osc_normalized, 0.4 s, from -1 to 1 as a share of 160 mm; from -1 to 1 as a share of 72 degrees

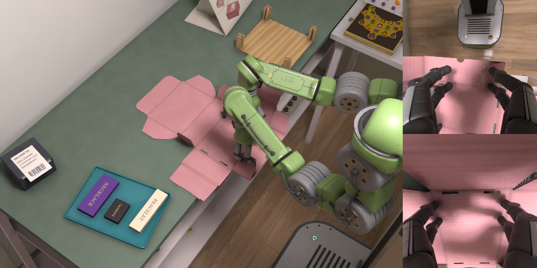R 524 -70 16, 0 0 -100, -100 0 0, 113, tips 19 -65 147, 18 65 147, -18 64 147, -18 -65 147. L 416 40 57, -24 -18 -95, -4 98 -18, 68, tips 18 42 147, 18 -42 147, -18 -43 147, -18 45 147. Base. Camera 59 916 1365, 33 -51 -80, -82 -57 3

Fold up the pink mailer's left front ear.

[0.000, 0.000, 0.000, 0.000, 0.000, 0.000, -0.56, 0.000, 0.000, 0.000, 0.000, 0.000, 0.000, 0.000, 0.000, 0.000, 0.000, 0.000, 0.000, -0.002, 0.124, 0.050, 0.041, 0.000, -0.009, -0.11, 0.000, 0.009, 0.000, 0.000, 0.000, 0.000, 0.000, 0.000, 0.000, 0.000, -0.007, -0.006, 0.000, 0.000, 0.000]
